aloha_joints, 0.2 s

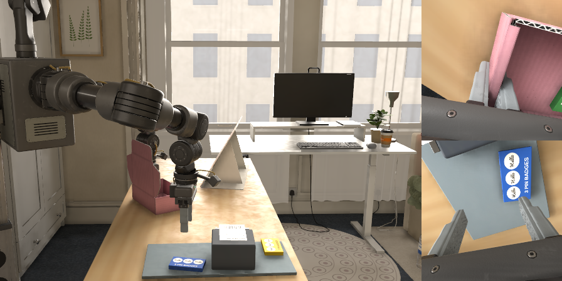R joints 91 87 -110 119 -72 -9 -18, 316 -530 119, 0 1 -100, -66 -75 -1, 70. L joints 79 2 -112 78 -66 -6 -17, 505 44 25, 0 0 -100, -6 -100 0, 9. Torso joints 842. Base. Camera -328 -1518 603, 58 79 -20, 80 -59 0
[1.385, 0.043, -1.946, 1.356, -1.157, -0.102, -0.304, 0.08, 1.584, 1.517, -1.923, 2.068, -1.264, -0.152, -0.321, 0.63, 0.842, 0.000, 0.000, 0.000]

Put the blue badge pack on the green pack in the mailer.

[1.385, 0.041, -1.948, 1.347, -1.157, -0.096, -0.311, 0.00, 1.520, 1.580, -1.955, 1.976, -1.167, -0.166, -0.424, 0.63, 0.842, 0.000, 0.000, 0.000]
